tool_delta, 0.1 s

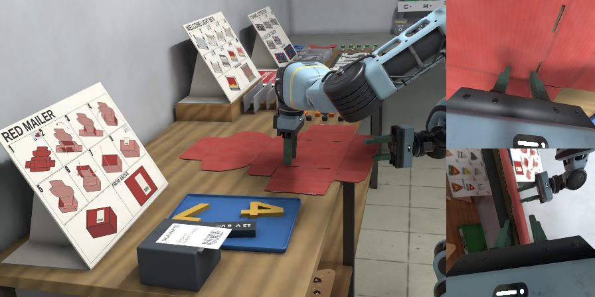R 363 534 1528, -98 -3 -18, 2 -100 2, 36. L 143 522 1476, -6 100 3, -34 1 -94, 40. Base. Camera 541, -2 31 95, 100 6 0

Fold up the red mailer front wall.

R510501521500499500500 L500500504500500500500
